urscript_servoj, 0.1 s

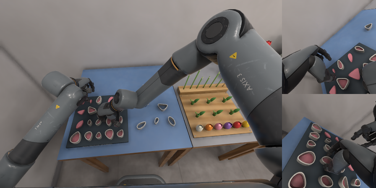R joints 103 19 -129 98 -3 -8 115, 417 154 33, -1 -1 -100, 28 96 -1, 11, tips 16 26 124, 25 64 125, 6 44 66, -13 42 58. L joints 4 41 -17 127 21 -80 36, 521 248 116, 1 0 -100, -100 1 -1, 30, tips 17 -14 124, 26 -78 125, 6 -44 75, -13 -40 67. Torso joints 670. Base. Head -2 52. Camera 125 -2 618, 61 -2 -79, -3 -100 0
servoj([1.7895, 0.3379, -2.2519, 1.7059, -0.0568, -0.1323, 2.0052]) # right
rq_move(225) # right
set_thumb([0.016, 0.026, 0.124]) # right
set_index([0.025, 0.064, 0.125]) # right
set_middle([0.006, 0.044, 0.066]) # right
set_ring([-0.013, 0.042, 0.058]) # right
servoj([0.0644, 0.7136, -0.3040, 2.2145, 0.3587, -1.3935, 0.6327]) # left
rq_move(176) # left
set_thumb([0.017, -0.014, 0.124]) # left
set_index([0.026, -0.078, 0.125]) # left
set_middle([0.006, -0.044, 0.075]) # left
set_ring([-0.013, -0.040, 0.067]) # left
set_torso([0.670])
set_base([0.000, 0.000, 0.0000])
set_head([-0.0298, 0.9093])

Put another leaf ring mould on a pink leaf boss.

rq_move(222) # right
set_thumb([0.016, 0.025, 0.124]) # right
set_index([0.025, 0.065, 0.125]) # right
set_middle([0.006, 0.044, 0.065]) # right
set_ring([-0.013, 0.041, 0.059]) # right
rq_move(195) # left
set_thumb([0.017, -0.017, 0.123]) # left
set_index([0.026, -0.074, 0.125]) # left
set_middle([0.006, -0.044, 0.074]) # left
set_ring([-0.013, -0.040, 0.066]) # left
set_head([-0.0327, 0.9081])
